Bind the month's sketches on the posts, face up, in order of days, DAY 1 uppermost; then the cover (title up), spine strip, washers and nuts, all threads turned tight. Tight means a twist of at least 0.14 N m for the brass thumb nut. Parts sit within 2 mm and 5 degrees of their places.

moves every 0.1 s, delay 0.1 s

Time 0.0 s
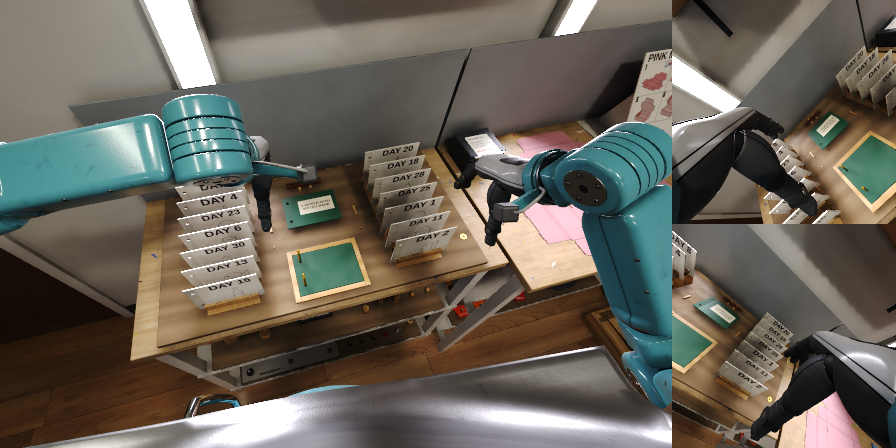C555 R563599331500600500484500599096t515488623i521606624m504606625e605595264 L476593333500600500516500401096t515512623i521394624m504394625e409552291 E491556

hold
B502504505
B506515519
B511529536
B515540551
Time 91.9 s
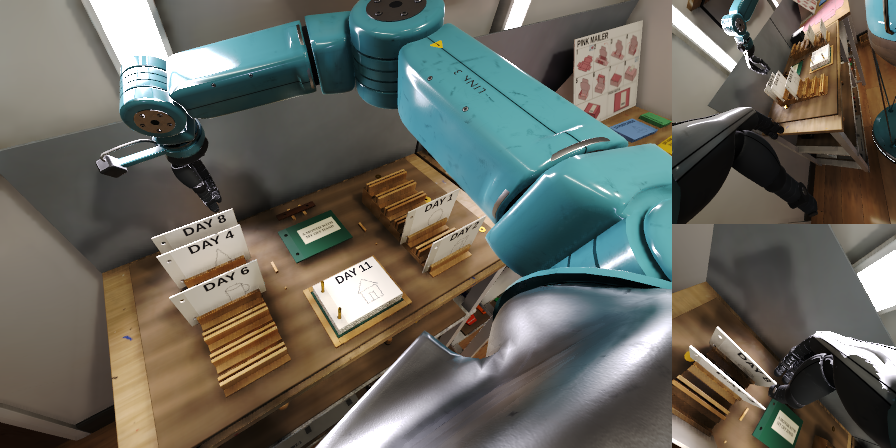C547 R446592352524597489452521585013t515533624i522561625m504561625e521526343 L393580233500600500469500405096t515512623i521394624m504394625e404532143 E458548

R482520489514498507500
R491521494510499505500
R497518498505499503500
R499512500
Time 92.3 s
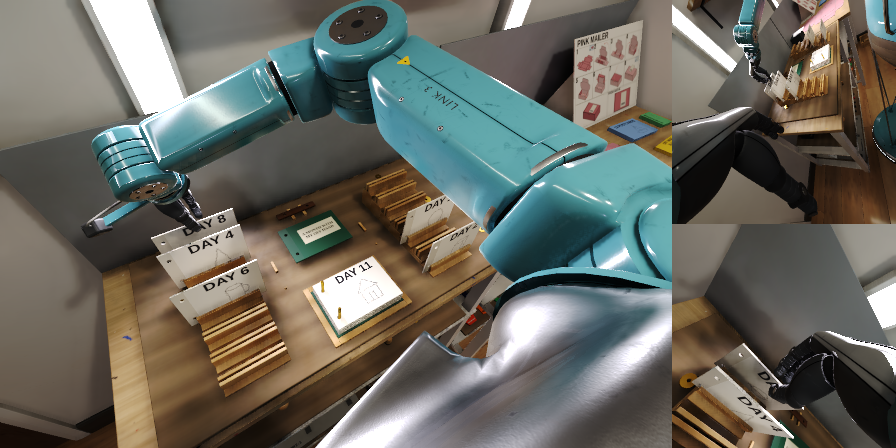C547 R439600348516598508449501586014t515533624i522561625m504561625e513529339 L393580233500600500469500405096t515512623i521394624m504394625e404532143 E458548

R501506501
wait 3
R500500500
hold
hold
Rt501509499i500496500m500494499
hold
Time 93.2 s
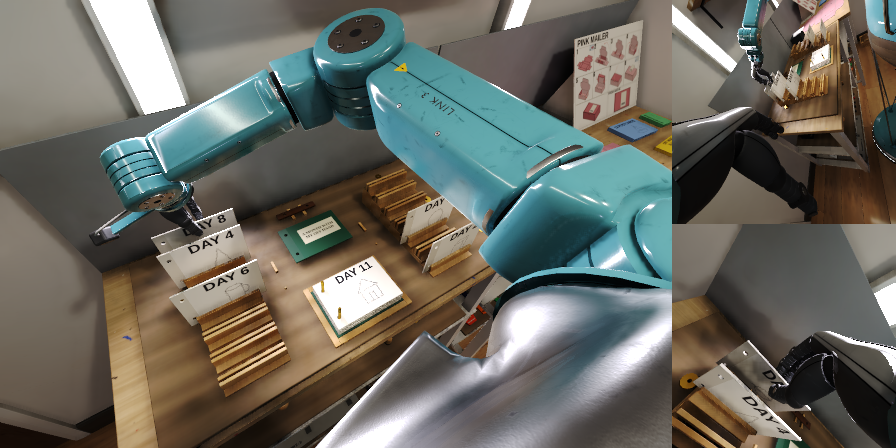C547 R439602348515599509449500586014t515533624i522561625m504561625e513531339 L393580233500600500469500405096t515512623i521394624m504394625e404532143 E458548

Rt501509499i500496500m500494499
Rt501507499i499494499m501495499
Rt501509498i499494499m501494498
Rt501512496i499494498m501493497
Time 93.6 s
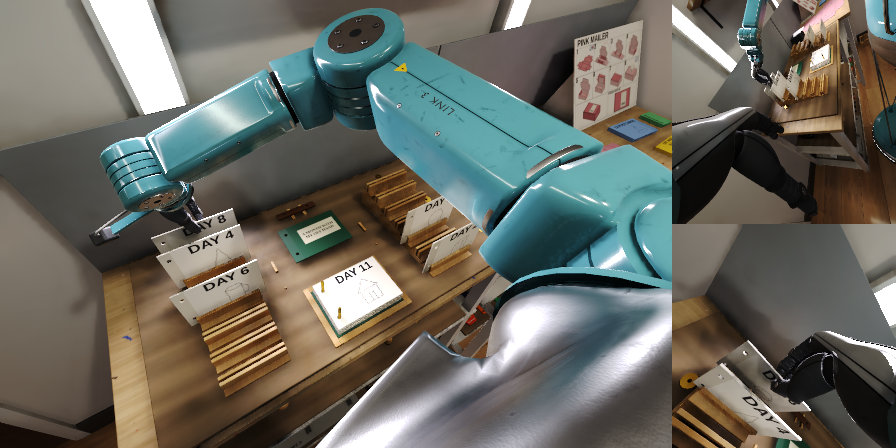C547 R439602348515599509449500586000t516541624i521556625m504556625e513531339 L393580233500600500469500405096t515512623i521394624m504394625e404532143 E458548

Rt501515495i500492497m501493497
Rt501517493i500491496m500492496
Rt501517493
Rt501518492i499491496m499491495
hold
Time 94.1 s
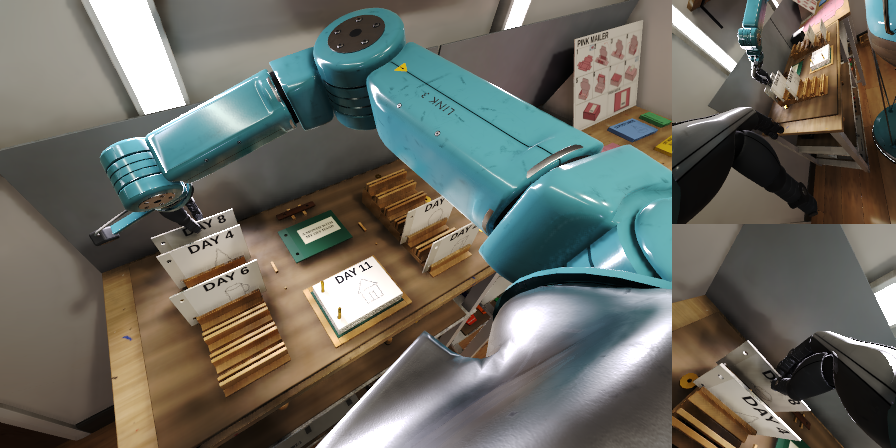C547 R439602348515599509448500586000t516542624i522555625m504555625e513531339 L393580233500600500469500405096t515512623i521394624m504394625e404532143 E458548

hold
R500494500
R500486501
R501472504498501498500
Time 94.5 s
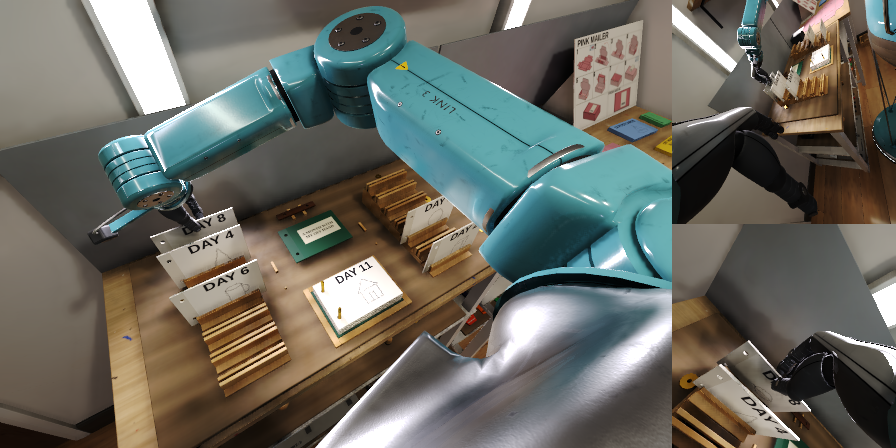C547 R439601348515599509448500586000t516542624i522555625m502554624e513530339 L393580233500600500469500405096t515512623i521394624m504394625e404532143 E458548

R502461507494501496500
R505452511489500493500e505476499
R511451512485500491500
R523464509483500490500
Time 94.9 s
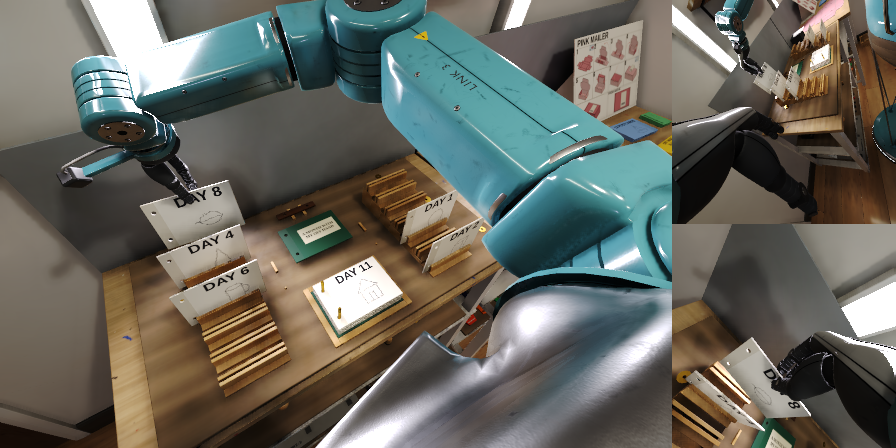C547 R441583352522597497450514585000t516543623i522556625m502554624e515523339 L393580233500600500469500405096t515512623i521394624m504394625e404532143 E458548

R537483505482500490500
R549500501482500489500
R556510498482500489500
R558514497482500489500e536509513
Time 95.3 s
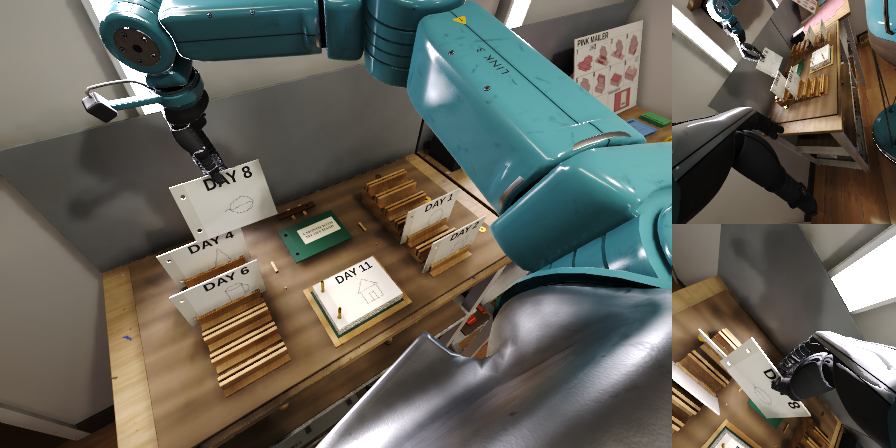C547 R459577352537589472454543577000t516543623i522556625m502554624e524520343 L393580233500600500469500405096t515512623i521394624m504394625e404532142 E458548

R559516497482500489500e537508510
R557518497481500488500
R554522495480500488500
R546533493479500488500
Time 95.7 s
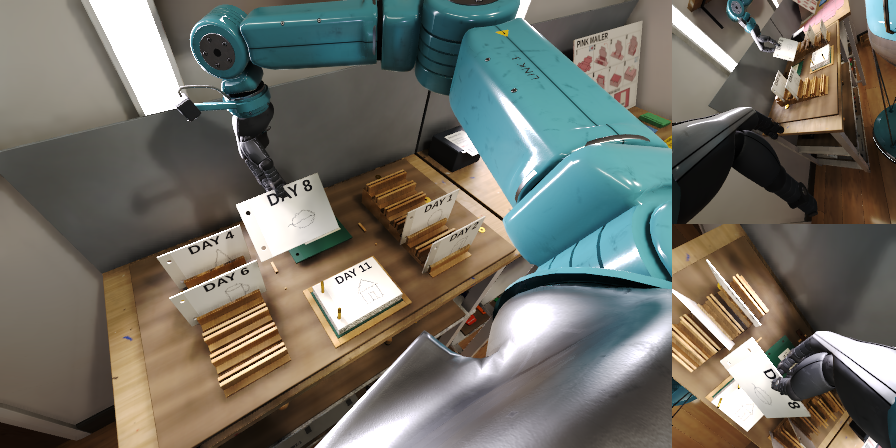C547 R484584350550571450463570562000t516543623i522556625m502554624e539525348 L393581233500600500469500405096t515512623i521394624m504394625e404532143 E458548

R538541492478500487500
R535546490477500487500
R533547490477500487500
R528545491478500488500
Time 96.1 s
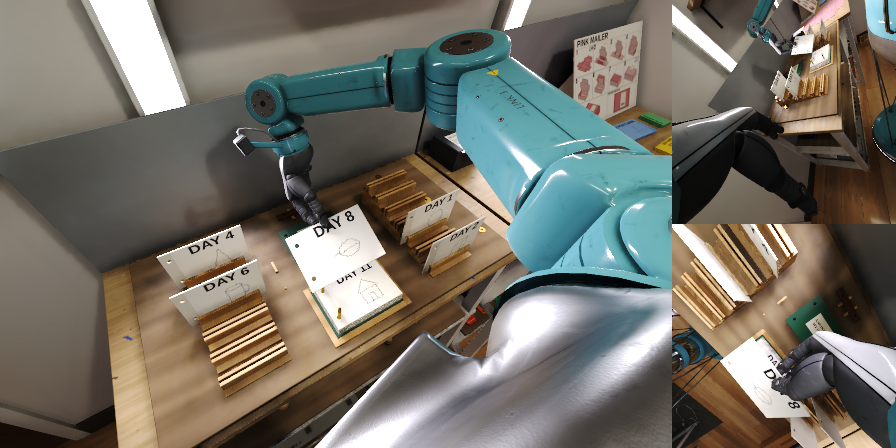C547 R501601345560540431478591534000t516543623i522556625m502554624e544537349 L393581233500600500469500405096t515512623i521394624m504394625e404532143 E458548

R521540492481500488500
R512528496486500491500
R505516498492500494500
R501507499497500497500
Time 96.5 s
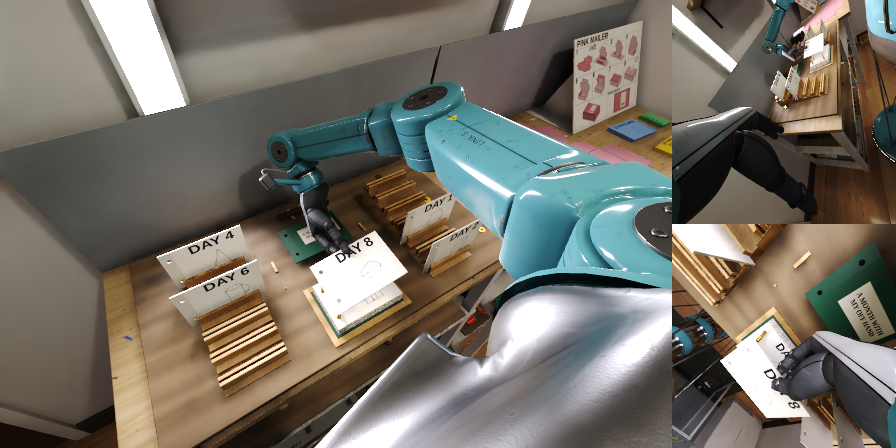C547 R509614343564512424493599509000t516543623i522556625m502554624e537551346 L393581233500600500469500405096t515512623i521394624m504394625e404532143 E458548

R500502500
R500500501500499500500
hold
hold
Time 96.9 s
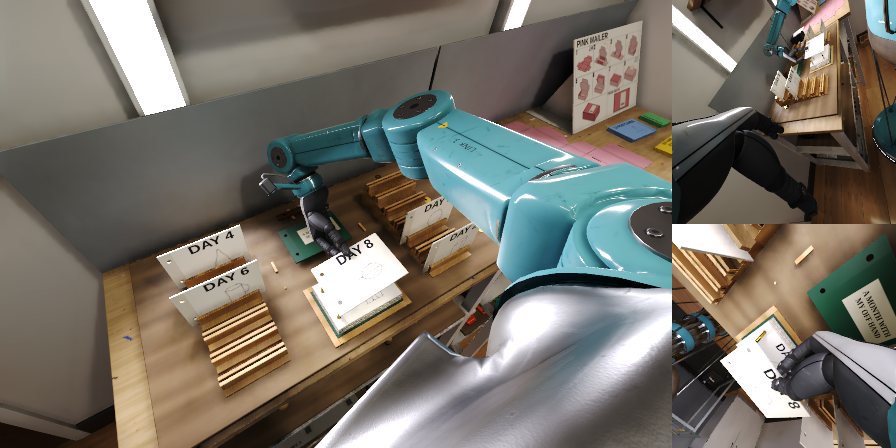C547 R510615343565509424495600508000t516543623i522556625m502554624e535554345 L393581233500600500469500405096t515512623i521394624m504394625e404532143 E458548

R500502500
R500505500
R500507499500501500500e497501500
R500508499
